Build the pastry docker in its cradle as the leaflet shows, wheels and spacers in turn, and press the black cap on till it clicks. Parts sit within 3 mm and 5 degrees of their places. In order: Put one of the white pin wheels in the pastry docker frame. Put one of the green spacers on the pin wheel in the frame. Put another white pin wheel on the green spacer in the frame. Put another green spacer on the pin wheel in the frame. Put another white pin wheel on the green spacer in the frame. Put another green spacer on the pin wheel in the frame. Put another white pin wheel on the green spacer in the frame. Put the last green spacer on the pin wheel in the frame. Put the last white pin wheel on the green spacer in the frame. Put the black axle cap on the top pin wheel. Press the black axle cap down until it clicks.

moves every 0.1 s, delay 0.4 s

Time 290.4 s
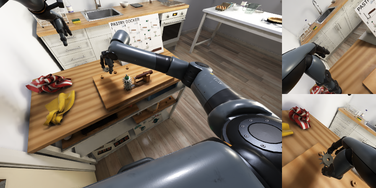C552 R453601376488598487428500569021t517521623i526572625m506545564r487542557e556570324 L406562390500600500528500404096t517513622i529394623m506393625r482393621e400530281

R531481486500490499500
R521487490500493499500
R510493495500496499500e508491498
Rt501507499i500495499e502495500
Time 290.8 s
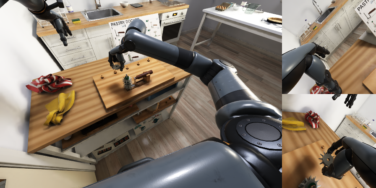C552 R471590367492599489416499554020t517521623i526570624m506545564r486543556e573566321 L406562390500600500528500404096t517513622i529394623m506393625r482393621e400530281

Rt501504500i500497500m500500502r500499501
Rm500500503r500499503
R501501499m500499504
R502504496500500499500r500499503
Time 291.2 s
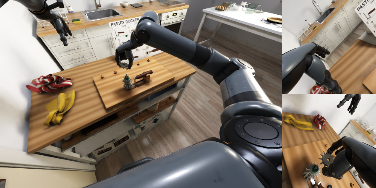C552 R480584362494599489411500545020t517521623i526570624m506545563r486543556e582562318 L406562390500600500528500404096t517513622i529394623m506393625r482393621e400530281

R503509493500500497500
R504515490500500496500
R504519490500500496500
R503517493
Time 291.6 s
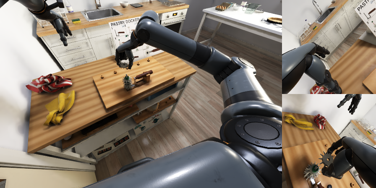C552 R481584362495599489410500545021t517521624i526571625m506544566r487542559e582562318 L406562390500600500528500404096t517513622i529394623m506393625r482393621e400530281

R501513497
R499511500
R498510502
R498507502
